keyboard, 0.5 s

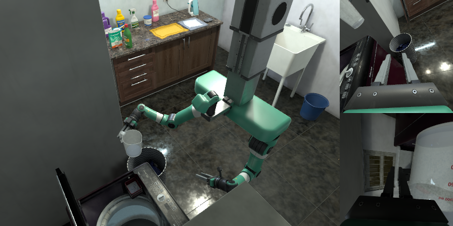R -322 1203 1006, -52 26 -82, 84 -2 -54, 9. L 194 1328 800, -62 49 61, 79 37 50, 32. Base. Camera 1406, 0 70 72, 100 0 0

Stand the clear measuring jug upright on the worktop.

R> x9 B -115 -55 -15.8
